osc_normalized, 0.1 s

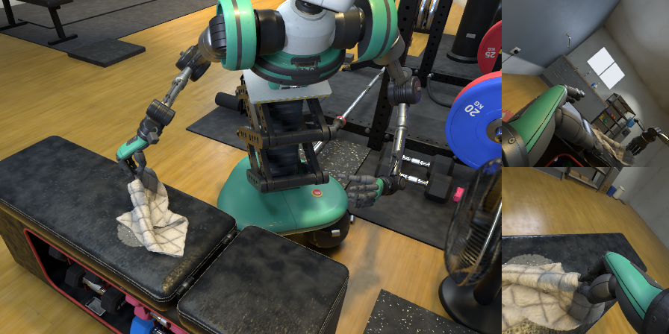R 223 -533 567, 7 1 -100, -8 -100 -2, 0, tips 16 35 125, 22 49 125, 3 47 124, -12 47 121, -28 49 109. L 388 76 568, -21 -96 17, -95 16 -29, 96, tips 15 12 123, 21 -106 124, 4 -106 125, -13 -107 122, -28 -104 102. Camera 1169 -402 1268, -78 19 -59, 23 97 1

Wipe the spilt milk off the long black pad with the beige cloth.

[-0.022, -0.021, -0.084, 0.000, 0.000, 0.000, 1.00, 0.000, 0.000, 0.000, 0.000, 0.000, 0.000, 0.000, 0.000, 0.000, 0.000, 0.000, 0.000, 0.000, 0.000, 0.000, 0.000, 0.000, 0.000, 0.000, 0.000, 0.000, -1.00, 0.000, 0.000, 0.000, 0.000, 0.000, 0.000, 0.000, 0.000, 0.000, 0.000, 0.000, 0.000, 0.000, 0.000, 0.000]
